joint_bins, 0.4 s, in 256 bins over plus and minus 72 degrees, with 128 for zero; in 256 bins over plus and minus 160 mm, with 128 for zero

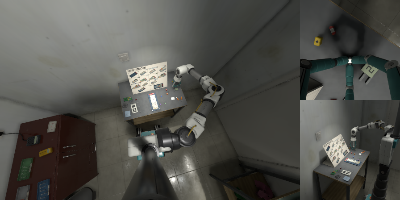R joints 88 54 -110 70 -84 68 7, 588 -381 17, 0 0 -100, -99 -15 0, 5, tips 0 -9 200, 7 4 200, -8 4 199. Torso joints 393. Base. Camera 48 -18 1072, 36 -4 -93, -14 -99 0

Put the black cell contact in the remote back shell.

130 129 128 129 128 130 129 0 128 128 128 128 128 128 129 128 127 128 128 128 128
